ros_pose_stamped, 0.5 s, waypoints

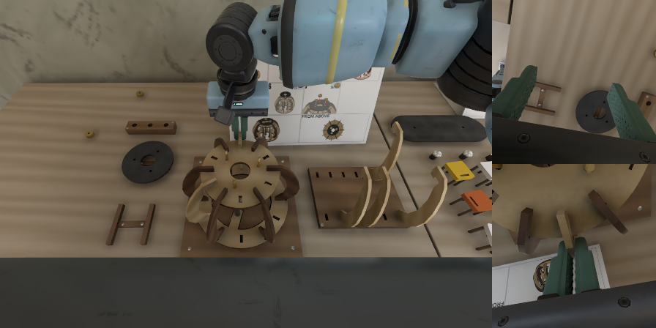R 502 13 161, 0 -1 -100, 0 100 -1, 5. L 395 426 279, -2 21 -98, 100 5 -1, 76. Base. Head 0 57. Camera 177 0 534, 54 0 -84, 0 -100 0
right_pose: {position: {x: 0.5020, y: 0.0129, z: 0.1614}, orientation: {x: 0.002, y: -1.000, z: 0.005, w: 0.000}}
right_gripper: {position: 0.0048}
left_pose: {position: {x: 0.3946, y: 0.4255, z: 0.2794}, orientation: {x: -0.687, y: -0.719, z: -0.069, w: 0.079}}
left_gripper: {position: 0.0761}
base: {forward: 0.0000, left: 0.0000, turn_left: 0.000}
head: {pan: -0.001, tilt: 0.995}

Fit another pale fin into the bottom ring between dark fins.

right_pose: {position: {x: 0.5023, y: 0.0131, z: 0.1541}, orientation: {x: -0.003, y: -1.000, z: 0.001, w: -0.004}}
right_gripper: {position: 0.0000}
left_pose: {position: {x: 0.3944, y: 0.4257, z: 0.2796}, orientation: {x: -0.687, y: -0.719, z: -0.069, w: 0.079}}
base: {forward: -0.0007, left: -0.0001, turn_left: 0.000}
